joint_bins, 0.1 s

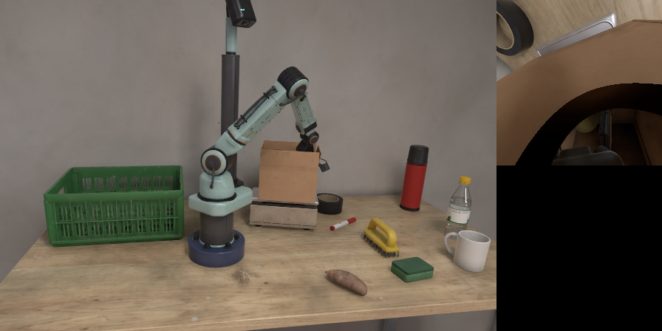R joints -23 39 58 120 15 33 40, 66 331 145, -31 14 -94, 38 -89 -26, 49. Camera 630 -739 543, -56 79 -27, 81 59 3

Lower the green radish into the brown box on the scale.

128 128 128 128 128 127 128 178
